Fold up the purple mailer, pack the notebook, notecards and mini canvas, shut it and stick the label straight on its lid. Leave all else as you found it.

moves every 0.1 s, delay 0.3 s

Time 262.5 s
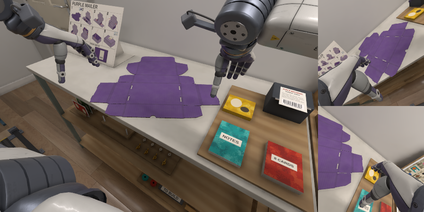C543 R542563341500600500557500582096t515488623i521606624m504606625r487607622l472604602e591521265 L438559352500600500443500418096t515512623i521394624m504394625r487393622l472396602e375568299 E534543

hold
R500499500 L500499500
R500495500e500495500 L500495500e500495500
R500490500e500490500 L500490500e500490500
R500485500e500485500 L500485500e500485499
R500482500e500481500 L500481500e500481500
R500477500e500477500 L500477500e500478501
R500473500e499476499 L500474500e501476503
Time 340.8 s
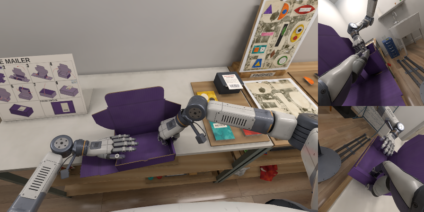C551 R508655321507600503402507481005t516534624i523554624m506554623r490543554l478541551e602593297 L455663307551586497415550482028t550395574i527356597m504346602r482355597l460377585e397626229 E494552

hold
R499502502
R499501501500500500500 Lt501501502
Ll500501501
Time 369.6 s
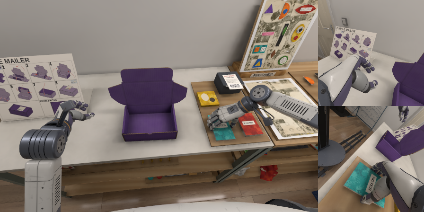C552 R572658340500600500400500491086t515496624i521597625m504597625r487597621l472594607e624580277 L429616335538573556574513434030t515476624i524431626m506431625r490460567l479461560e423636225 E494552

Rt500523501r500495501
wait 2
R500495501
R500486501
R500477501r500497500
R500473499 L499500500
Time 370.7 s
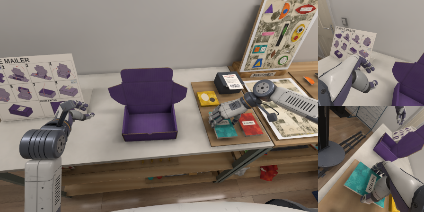C552 R572652340500600500400500491085t516497624i521597625m504597625r487597622l472593608e626577275 L429616335538573556574513434030t515476624i524431626m506431625r490460567l479461560e423636225 E494552

R457487500499533500500 L500500500
R455494499500532500500
R454496499500530500500
R452497498500528501500e485524516
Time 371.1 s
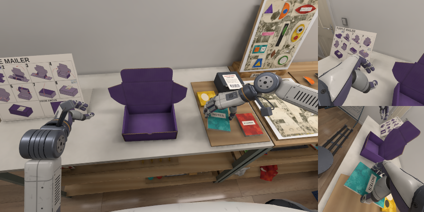C552 R560636341501600500403501523085t516497624i521597625m504597625r487597621l472593608e629570273 L429616335538573557574513434030t515476624i524431626m506431625r490460567l479461560e423636225 E494552

R446498498500530500500e475542521
R441499498500532500500e461551529
R436499502501533500500e446551538
R431501505501533500500
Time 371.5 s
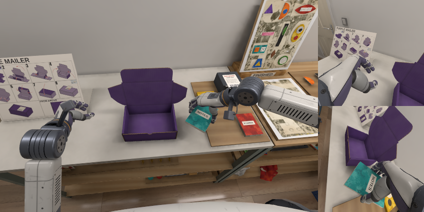C552 R541634340501600499421501561085t516497624i521597625m504597625r487597621l472593608e625575278 L429616335538573556574513434030t515476624i524431626m506431625r490460567l479461560e423636225 E494552

R428503507501532500500
R429504507500530499500t499522501i500487502r500496501
R437504506500526499500e419518529
R452503505500519499500e437505521
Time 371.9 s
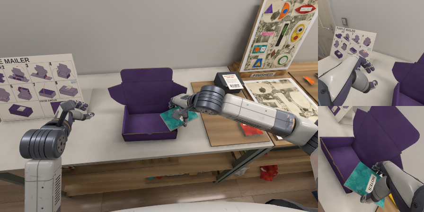C552 R518634341500600499451501587085t516497624i521597625m504597625r487597621l472593608e604596293 L429616335538573556574513434030t515476624i524431626m506431625r490460567l479461560e423636226 E494552

R472502503501511499500
R490501501500505500500
R500500500500501500500
R501500500
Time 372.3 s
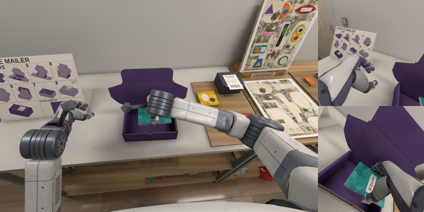C552 R489635344500600499492501600085t515497624i521597625m504597625r487597622l472593608e572605305 L429616335538573557574513434030t515476624i524431626m506431625r490460567l479461560e424636225 E494552

R500501500
R500512501
R500525501
R500533500
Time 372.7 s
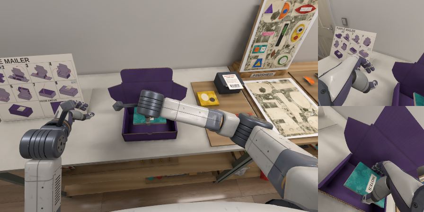C552 R486635344500600500496500600085t515497624i521597625m504597625r487597622l472593608e567606305 L429616335538573557574513434030t515476624i524431626m506431625r490460567l479461560e423636225 E494552

R500534500
R500534500e502508492
R500533501e501507493
R500525501e501505494
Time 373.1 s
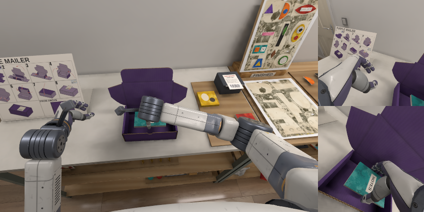C552 R486642345500600500496500600085t515497624i521597625m504597625r487597622l472593608e568608303 L429616335538573556574513434030t515476624i524431626m506431625r490460567l479461560e423636225 E494552

R500514500
R500507500
R500506500
R500504500
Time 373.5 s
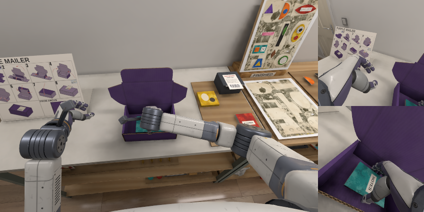C552 R486657345500600500496500600085t515497624i521597625m504597625r487597622l472593608e568612300 L429616335538573556574513434030t515476624i524431626m506431625r490460567l479461560e423636225 E494552

hold
hold
Rt499513501i500492501m500496500r500498500
Rt500502500i500499500m500499500r500499500
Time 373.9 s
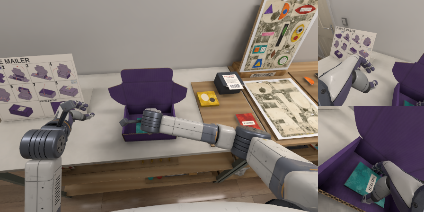C552 R486660345500600500496500600085t515497624i521597625m504597625r487597622l472593608e568613299 L429617335538573557574513434030t515476624i524431626m506431625r490460567l479461560e423636225 E494552

Rt500498500i500502500m500502500r500502500l500501500
Rt500497500i500503500m500504500r500504500l501502500
Rt500493499i500504500m500509500r500509500l501506497
Rt500491498i500509498m500512499r500509499l501511495
Rt500493498i500507498m500511499r501507499
Rt500497499m500505499l499507496
Rm500499500l499504498
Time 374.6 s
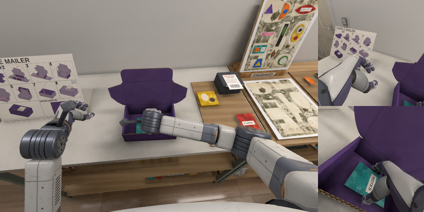C552 R486660345500600500496500600093t515492624i521600625m504601625r487601622l473595607e568613299 L429617335538573557574513434030t515476624i524431626m506431625r490460567l479461560e423636225 E494552

Rl499504498
R500498500
R500492499m500499500
R500485499
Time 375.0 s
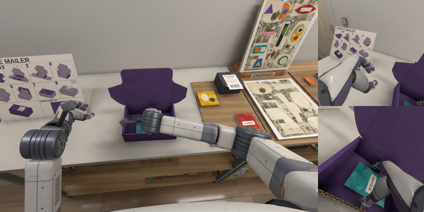C552 R486660345500600500496500600096t515486622i521607623m504610624r488608621l473602604e568613299 L429617335538573556574513434030t515476624i524431626m506431625r490460567l479461560e423636225 E494552

R500477498
R500472497
R500470497
R500470497e499490510
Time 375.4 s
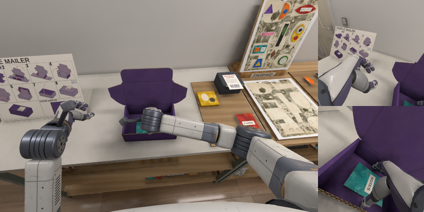C552 R486658345500600500496500600096t515486622i521607623m504608624r488608621l472606601e569612299 L429617335538573556574513434030t515476624i524431626m506431625r490460567l479461560e423636225 E494552

R500469497e499489511
R511473497500496500500
R537481496500486500500
R561489494500477500500
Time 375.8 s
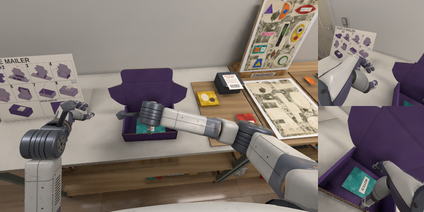C552 R486645343500600500496500600096t515487622i521607623m504608624r488608621l472606601e569609302 L429617335538573556574513434030t515476624i524431626m506431625r490460567l479461560e423636225 E494552

R573492493499472500500e592467472
R573494494499470500500e588457464
R572495497499468500500e581449457
R567498498499467501500e565448456
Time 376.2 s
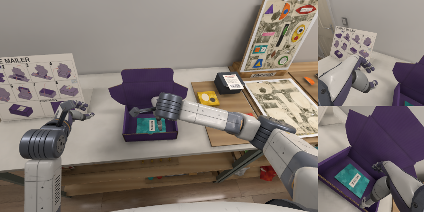C552 R500636341500600500478500598096t515486622i521607623m504608624r488608621l472606601e587603300 L429616335538573556574513434030t515476624i524431626m506431625r490460567l479461560e424636225 E494552

R560499501500470501500e548450463
R554500503500473501500
R553502504500475500500
R554503504499475500500
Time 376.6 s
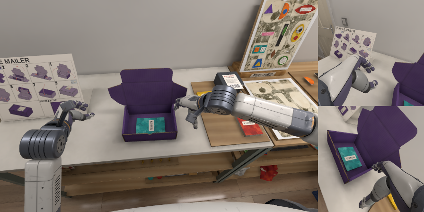C552 R529634339501600499437501578096t515486622i521607623m504608624r488608621l472606601e618583284 L429616335538573557574513434030t515476624i524431626m506431625r490460567l479461560e423636225 E494552

R556503504499475500500
R561503504500475501500
R566504503500474501500
R571504503500473501500
